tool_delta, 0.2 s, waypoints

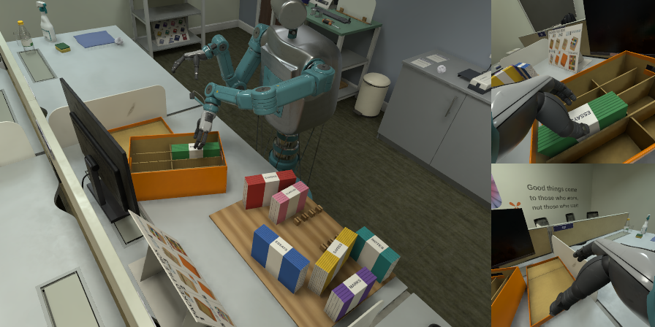R -232 800 1564, -29 70 -66, -95 -12 29, 96, tips 15 -12 123, 21 106 124, 4 106 125. L -146 936 1223, -39 92 -9, -18 1 98, 55, tips 15 -12 125, 21 -82 125, 4 -82 126. Base. Camera 1862, 4 65 76, 100 -7 0

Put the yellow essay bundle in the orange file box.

R500500500t500500500i500500500m500500500 L494474472502500496508t500504500i500497500m500497500 B500500500
